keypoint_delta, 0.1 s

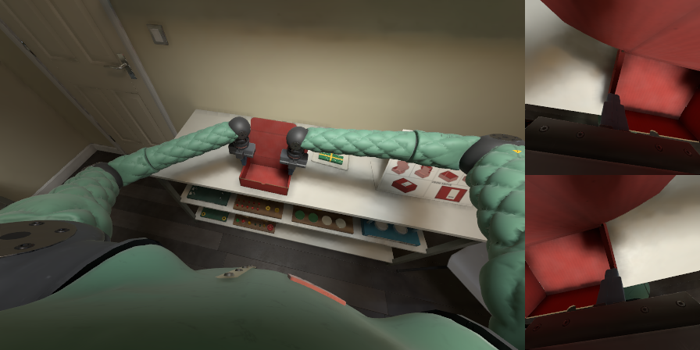R 132 659 485, 0 100 0, 97 0 -25, 0. L -89 659 542, 1 100 0, 97 -1 -25, 0. Base. Head 12 54. Camera 759, 0 82 58, 100 0 0

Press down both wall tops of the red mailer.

R498502501501501501501501501 L501502500501499501501499501 B500500500 E500499
